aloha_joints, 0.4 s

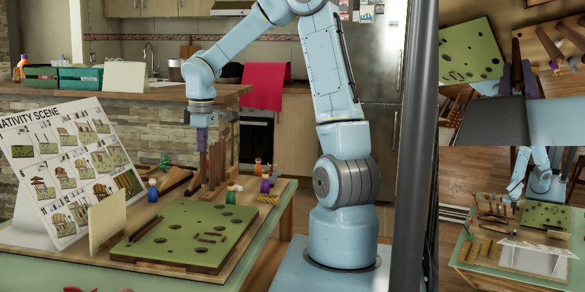R joints 54 15 40 118 -28 60 -24, 430 -139 164, 0 0 -100, 0 -100 0, 16. Torso joints 533. Base. Camera 4 1089 446, 29 -93 -21, -96 -30 0
[0.950, 0.259, 0.698, 2.055, -0.494, 1.045, -0.412, 0.22, 0.533, 0.000, 0.000, 0.000]

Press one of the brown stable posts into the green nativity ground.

[0.784, 0.264, 0.774, 2.042, -0.521, 1.078, -0.176, 0.00, 0.533, 0.000, 0.000, 0.000]
